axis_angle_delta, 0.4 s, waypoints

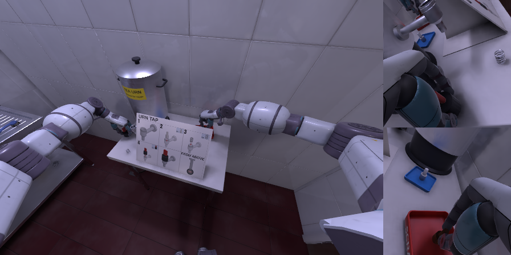R 732 -175 72, 7 7 -100, 70 71 10, 0, tips 22 43 153, 24 72 155, 9 55 82. L 773 376 37, 0 1 -100, 6 100 1, 32, tips 20 -31 153, 34 -84 154, 9 -84 154. Base. Camera 140 -10 721, 67 -8 -74, -12 -99 0

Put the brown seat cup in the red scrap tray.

right position: 0.0 0.0 -0.8; gripper: 0.0; thumb: 0.1 0.4 -0.1; index: 0.1 -0.4 -0.1; middle: 0.0 0.0 0.0
left position: 0.0 0.0 0.0; gripper: 1.7; thumb: 0.2 -2.0 -0.5; index: -0.2 1.2 -0.3; middle: 0.0 1.0 -0.4
